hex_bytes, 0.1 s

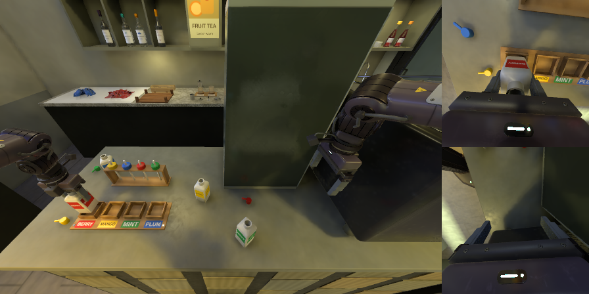R 341 385 321, 0 100 0, 3 0 100, 110. L -569 531 332, 1 100 0, 100 -1 0, 54. Base. Camera 647, 0 63 78, 100 0 0

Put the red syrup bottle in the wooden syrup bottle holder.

8008008008008008000008037FF85F800800800911800800800
